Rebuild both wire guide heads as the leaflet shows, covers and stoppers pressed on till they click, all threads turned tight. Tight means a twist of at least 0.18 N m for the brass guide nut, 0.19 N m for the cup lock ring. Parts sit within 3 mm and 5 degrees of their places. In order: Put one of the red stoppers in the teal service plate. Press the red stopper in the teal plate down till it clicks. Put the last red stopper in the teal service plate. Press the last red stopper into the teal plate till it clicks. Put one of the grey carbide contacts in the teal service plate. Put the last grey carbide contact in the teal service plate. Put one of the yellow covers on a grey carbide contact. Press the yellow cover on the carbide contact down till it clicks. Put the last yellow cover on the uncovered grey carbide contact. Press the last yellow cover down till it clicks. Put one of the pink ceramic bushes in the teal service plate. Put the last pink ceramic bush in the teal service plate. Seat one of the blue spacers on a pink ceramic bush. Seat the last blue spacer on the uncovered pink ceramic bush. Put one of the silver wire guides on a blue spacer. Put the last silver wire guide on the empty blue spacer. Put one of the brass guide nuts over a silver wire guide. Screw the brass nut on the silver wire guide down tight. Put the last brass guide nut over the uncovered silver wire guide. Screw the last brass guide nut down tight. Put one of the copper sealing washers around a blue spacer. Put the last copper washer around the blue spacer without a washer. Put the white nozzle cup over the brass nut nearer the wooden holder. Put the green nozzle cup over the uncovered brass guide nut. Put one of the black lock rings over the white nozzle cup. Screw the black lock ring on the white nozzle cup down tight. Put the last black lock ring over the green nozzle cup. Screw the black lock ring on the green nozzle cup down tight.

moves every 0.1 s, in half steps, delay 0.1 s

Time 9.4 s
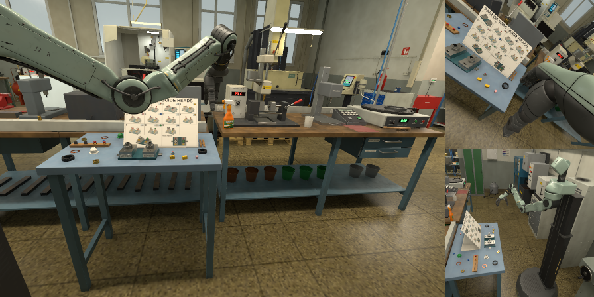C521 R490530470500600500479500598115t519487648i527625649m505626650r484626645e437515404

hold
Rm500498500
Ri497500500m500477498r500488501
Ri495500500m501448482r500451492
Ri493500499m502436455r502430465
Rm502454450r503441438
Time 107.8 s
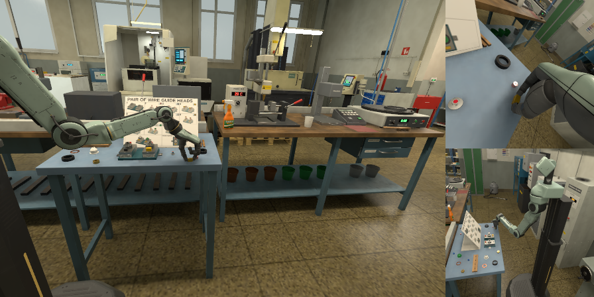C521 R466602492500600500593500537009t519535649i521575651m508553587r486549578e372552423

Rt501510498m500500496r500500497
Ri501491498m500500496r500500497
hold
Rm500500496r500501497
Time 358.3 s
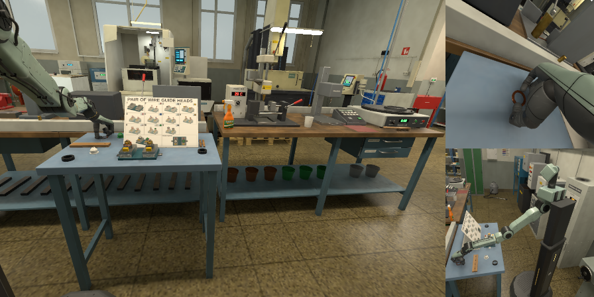C521 R320608565500600500532500595019t523529629i523582631m508552581r487549572e341531455

R500490500m500501498r500501498
R501484502
R502480499
R502476499
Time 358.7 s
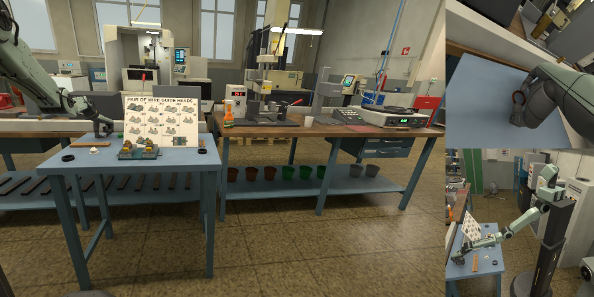C521 R320606565500600500532500595020t523529629i523582631m508553579r487550570e341532455

R501472497
R505464490501500502500
R512456478
R520466464500500504500
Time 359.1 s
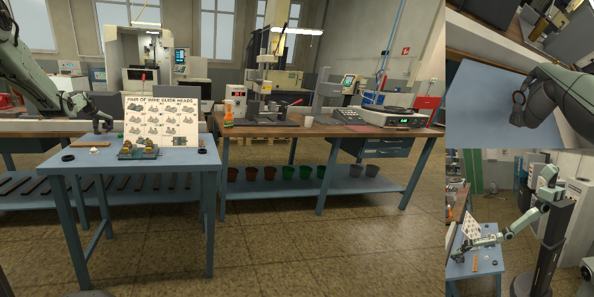C521 R320599564500600501532500595020t523529629i523582631m508553578r487550569e342535452

R525480449501500506500
R530492442500500504500
R533494435499500506500
R538496429500500507500
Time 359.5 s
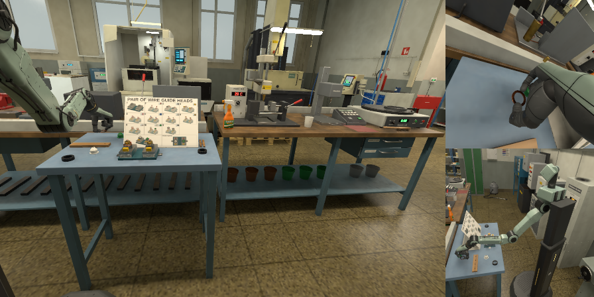C521 R324594555497600502532499595020t523529629i523582631m508553578r487550569e347548441

R543498421501500509500
R547496412501500509500
R551496407501500509500
R553494408500500507500
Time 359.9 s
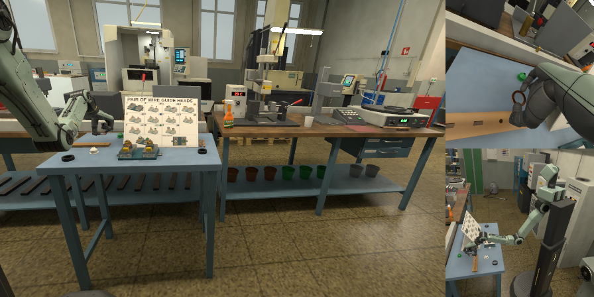C521 R334592537490599504532499595020t523529629i523582631m508553578r487550569e355561424

R558490412500502507500
R566484421500506504500
R575478432499508503500
R582470447497512499500
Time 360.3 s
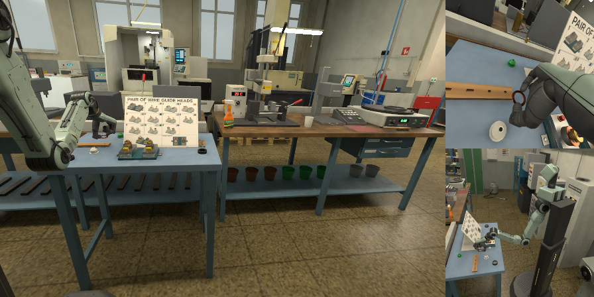C521 R347590518485599506534499594020t523529629i523582631m508553578r487550569e362569407

R588466464495516496500
R593464480494518494500
R597468489495520492500
R602482493495522492500
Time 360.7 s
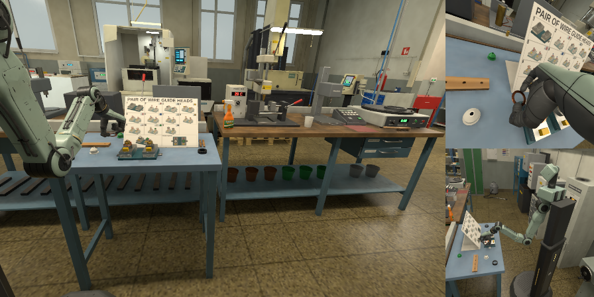C521 R366582509487599506544500590020t523529629i523582631m508553578r487550569e366571402

R605494494495522492500
R606500493495522492500
R602502493495522492500
R600504494492522491500
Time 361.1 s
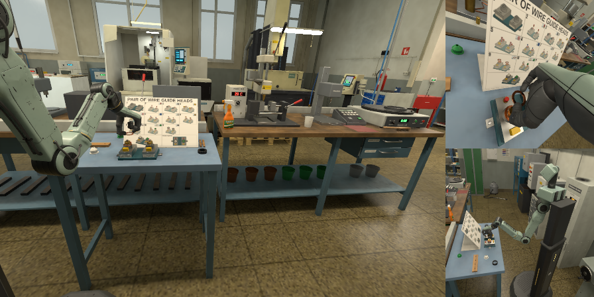C521 R389580507493600505558500582020t523529629i523582631m508553578r487550569e371570405

R591508495493520493500
R574518494496516493500
R552526496499512494500
R525528499
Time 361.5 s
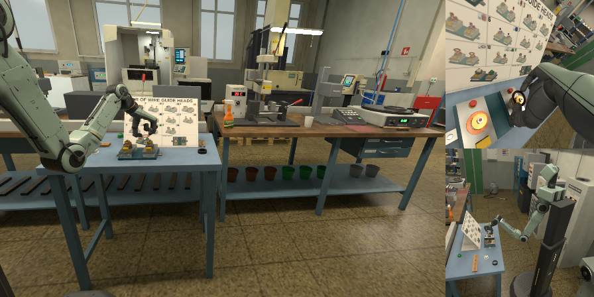C521 R408582505498600501569501572020t523529629i523582631m508553578r487550569e375569408

R507522500499502498500
R500512500
hold
hold
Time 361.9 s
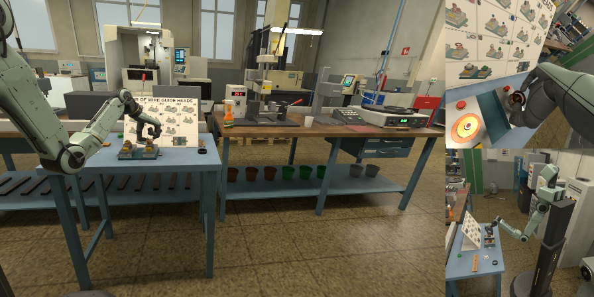C521 R412587505499600500571501570020t523529629i523582631m508553578r487550569e375569407

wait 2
R499500498
R498500497
hold
R499502498
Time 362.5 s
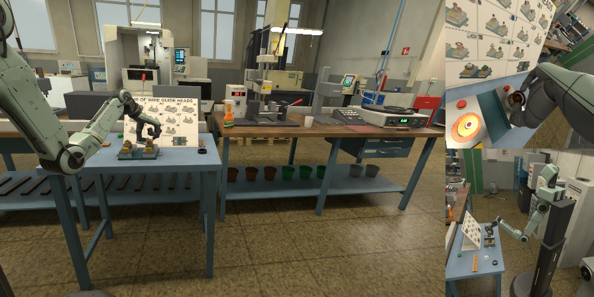C521 R412587505500600500571500570020t523529629i523582631m508553578r487550569e375569406

R500504500
R501506502
R501510502
R502516499
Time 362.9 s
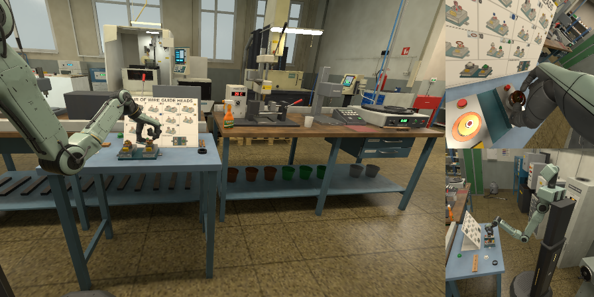C521 R412588505500600500571500570020t523529629i523582631m508553578r487550569e375569406

R499520498
R499518498
R500510500
R500504500
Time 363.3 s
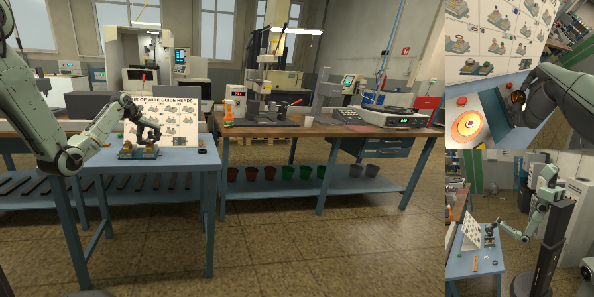C521 R412591505500600500571500570020t523529629i523582631m508553578r487550569e374570404

hold
hold
hold
R498502501
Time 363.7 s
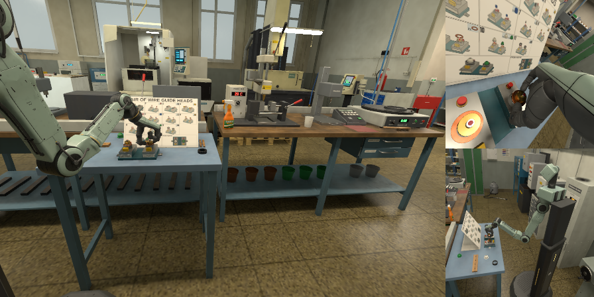C521 R412592505500600500571500570020t523529629i523582630m508553578r487550569e374570404

hold
R499502498
hold
R501502497
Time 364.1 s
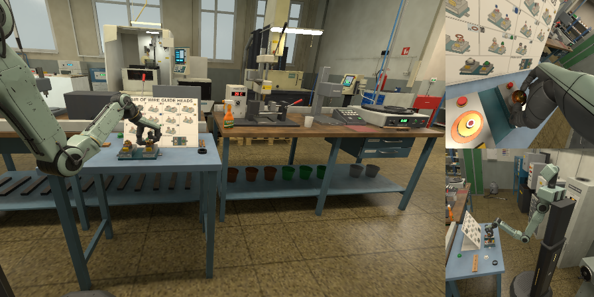C521 R412592505500600500571500570019t522529629i523582630m508553578r487550569e374570404

R502502499
hold
hold
hold
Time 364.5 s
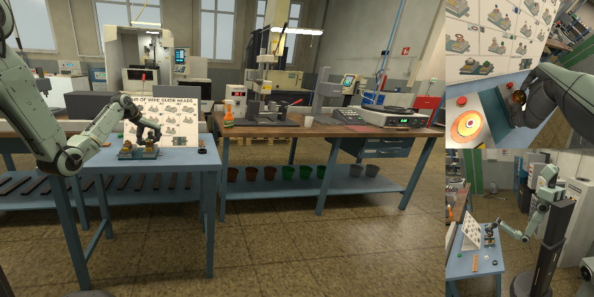C521 R412592505500600500571500570019t522529629i523582630m508553578r487550569e374570404

hold
R499502498
hold
hold
